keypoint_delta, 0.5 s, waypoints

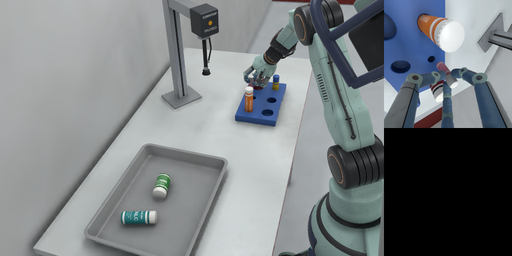R 177 830 1313, -37 84 40, -51 -54 67, 16, tips 0 -13 144, 15 7 145, -16 7 145. Camera 950, -5 63 78, 100 8 0

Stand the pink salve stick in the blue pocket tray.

R509523497496491514511507494t500502499i489499496m510498496
